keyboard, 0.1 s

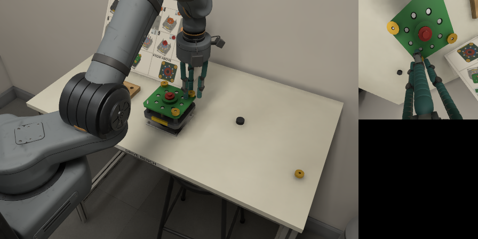R 43 673 839, 0 100 0, -92 0 38, 34. Base. Camera 781, 0 69 73, 100 0 0

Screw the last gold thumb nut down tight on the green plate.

> d1 r5 s1 q1
